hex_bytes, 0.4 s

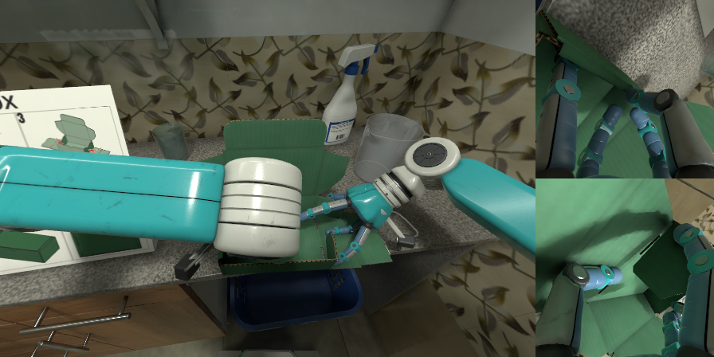R 118 364 216, -70 70 -14, -70 -71 -3, 72, tips 0 -13 120, 64 0 125, 0 73 124, -63 0 123. L -66 308 208, -28 81 51, -96 -23 -16, 10, tips 0 10 123, 65 0 128, 0 -13 123, -17 0 123. Base. Head 0 45. Camera 384, 0 71 71, 100 0 0

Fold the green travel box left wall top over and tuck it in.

8008008008008008005688008008008008008008008008008008008008107ED824800800800EB2800800800800800800800800800800800800800800800800800
